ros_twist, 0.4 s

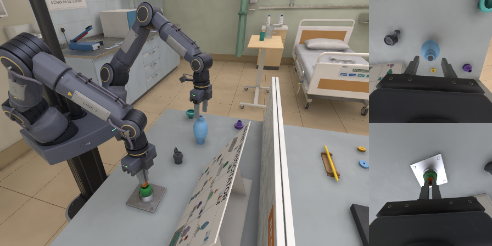R 540 -86 89, 0 -1 -100, -6 100 -1, 7. L 523 295 168, 0 0 -100, -6 100 0, 58. Base. Camera 967 -387 625, -53 66 -53, 80 60 -3

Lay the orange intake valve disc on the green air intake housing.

right_twist: {linear: {x: 0.005, y: -0.001, z: -0.014}, angular: {x: 0.00, y: 0.00, z: 0.00}}
right_gripper: {position: 0.008}
left_twist: {linear: {x: 0.000, y: 0.000, z: 0.000}, angular: {x: 0.00, y: 0.00, z: 0.00}}
left_gripper: {position: 0.058}
cmd_vel: {linear: {x: 0.000, y: 0.000}, angular: {z: 0.000}}
